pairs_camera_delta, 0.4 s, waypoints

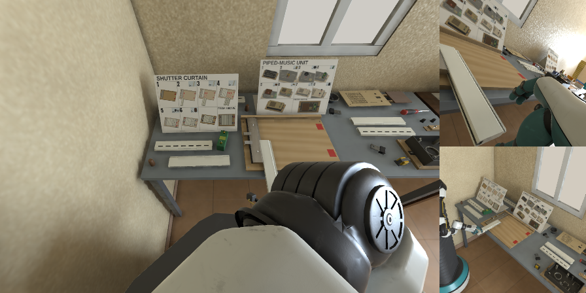R 264 191 741, 23 18 96, 64 -76 -1, 72, tips 15 3 125, 24 90 126, 6 91 125, -10 40 66, -21 39 60. Base. Head -42 54. Camera 1542, 0 -59 -81

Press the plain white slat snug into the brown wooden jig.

position x=-3 y=-89 z=+65 rotation rx=-0.1 ry=+0.1 rz=-0.2 grip=+1 thumb thumb_x=+0 thumb_y=+0 thumb_z=+0 middle middle_x=+0 middle_y=+0 middle_z=+0 ring ring_x=+0 ring_y=+0 ring_z=+0 little little_x=+0 little_y=+0 little_z=+0 | base forward=+0 left=+0 turn_left=+0.0
